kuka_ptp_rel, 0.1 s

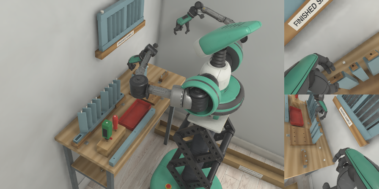R joints 81 97 -66 93 -60 77 131, 401 -479 317, 0 0 -100, 70 71 0, 41, tips 16 9 116, 15 85 118, 6 43 74, -9 40 66, -21 39 59. L joints 86 14 -87 91 47 -83 78, 522 -66 207, 0 0 -100, -100 0 0, 32, tips 15 -24 124, 24 -71 125, 6 -70 125, -10 -40 67, -22 -39 60. Torso joints 328. Base. Camera -171 1174 1291, 33 -66 -68, -86 -50 6

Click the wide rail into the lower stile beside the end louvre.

R: PTP_REL {A1 0.00, A2 0.05, A3 0.00, A4 0.04, A5 0.02, A6 -0.01, A7 -0.01}
R: GRIP(40.3)
L: PTP_REL {A1 -0.70, A2 -0.13, A3 -0.40, A4 -0.28, A5 -0.59, A6 0.44, A7 0.20}
L: GRIP(32.0)
